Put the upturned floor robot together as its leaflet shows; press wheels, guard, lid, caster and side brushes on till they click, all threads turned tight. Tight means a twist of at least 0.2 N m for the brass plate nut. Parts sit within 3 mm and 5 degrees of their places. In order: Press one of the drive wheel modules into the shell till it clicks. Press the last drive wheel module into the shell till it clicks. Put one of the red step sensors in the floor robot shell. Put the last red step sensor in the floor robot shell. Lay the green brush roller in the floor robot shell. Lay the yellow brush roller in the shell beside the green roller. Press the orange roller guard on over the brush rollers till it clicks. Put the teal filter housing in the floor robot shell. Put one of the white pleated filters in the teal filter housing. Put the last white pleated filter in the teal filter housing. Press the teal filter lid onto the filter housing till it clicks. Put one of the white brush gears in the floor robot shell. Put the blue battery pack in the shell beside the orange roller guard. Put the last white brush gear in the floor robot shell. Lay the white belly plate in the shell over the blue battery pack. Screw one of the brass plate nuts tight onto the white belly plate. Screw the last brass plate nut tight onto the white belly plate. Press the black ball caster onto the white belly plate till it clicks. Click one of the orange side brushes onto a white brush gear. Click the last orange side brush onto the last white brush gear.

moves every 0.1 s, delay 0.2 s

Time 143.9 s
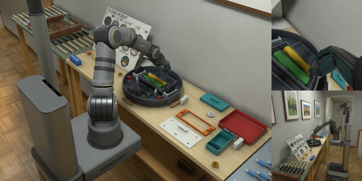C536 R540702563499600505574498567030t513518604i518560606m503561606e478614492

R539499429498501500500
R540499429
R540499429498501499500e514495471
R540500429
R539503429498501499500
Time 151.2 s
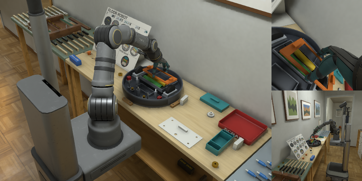C536 R533702567494600492576509565072t512498605i518582605m503583605e477615494

R497517504
R500509501
hold
hold
Rt502516501i498490502m501496501
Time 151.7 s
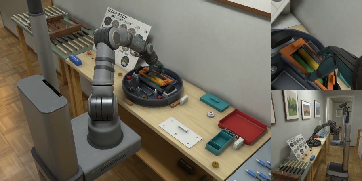C536 R530709572494600493576509565072t512498605i518582605m503583605e475620501

hold
hold
hold
hold
hold
R501499499
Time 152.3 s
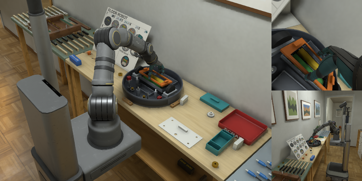C536 R530709572494600493576509565072t513499605i517582606m504583606e475621501

hold
Rt499515501i500489501m500495500
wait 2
R501500499499500500500
R501501499497499500500
R501503499496499499500
R501505500
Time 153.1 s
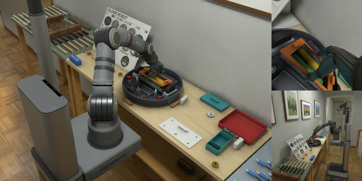C536 R530709572494600492576509565072t512498605i517582605m504583605e475621501

R501506501
R501507501
R501507500
hold
R500503498
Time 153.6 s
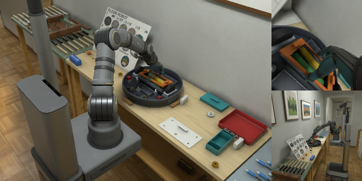C536 R530711572495599489575511565072t512498605i517582605m504583605e475622502

R498501497
R498501496
R500500496
R501500496501500499500
R501501496503500498500
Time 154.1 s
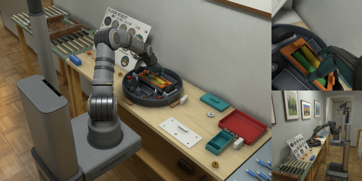C536 R529713571495599489575511565072t513498605i517582605m504583605e475622503

R500503497506500496500
R500504497507500495500
R500504498506500496500
R500503499504500497500
hold
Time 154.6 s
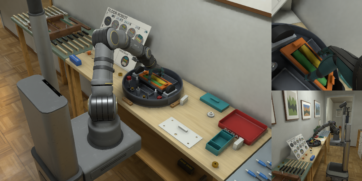C536 R530714571499600495576504565072t513499605i517582605m504583605e473622502

hold
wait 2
R501502499t500525499i500482501m500492500
R501504499t501539495i500473499m500487499
R501507499t501541494i500471499m500486499
R501509499
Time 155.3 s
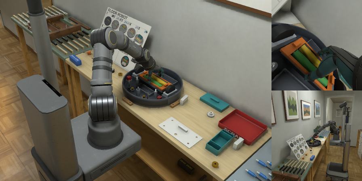C536 R530714571501600497576501565071t513499605i517582605m504583605e472622502

R501511499
R501511499t502541494
R501512499
hold
R500511499
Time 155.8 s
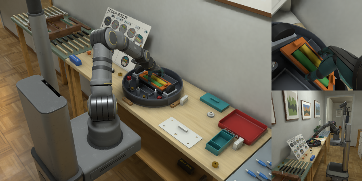C536 R530715571502600498576500565070t513499605i518581605m504582605e472622503

R500512499
hold
hold
hold
R501502500t502532498i499479501m500490501
